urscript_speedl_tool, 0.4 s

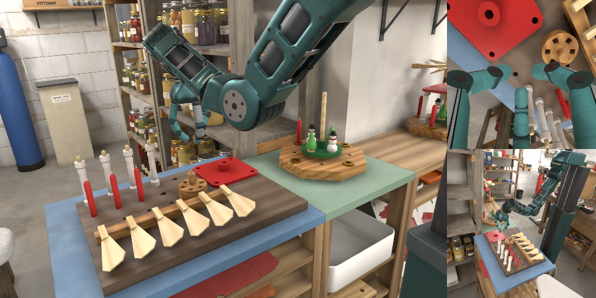R -91 261 770, 0 100 0, -59 0 -81, 28, tips 0 -22 152, 19 11 152, -19 11 152. Base. Camera 1213, -2 36 93, 100 6 0

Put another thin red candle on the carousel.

speedl(in_tool([-0.087, 0.221, 0.006, 0.01, -0.01, -0.23]), a=5)
rq_move(206)
set_thumb([0.000, 0.000, 0.000])
set_index([0.000, 0.000, 0.000])
set_middle([0.000, 0.000, 0.000])
set_base([0.000, 0.000, 0.000])
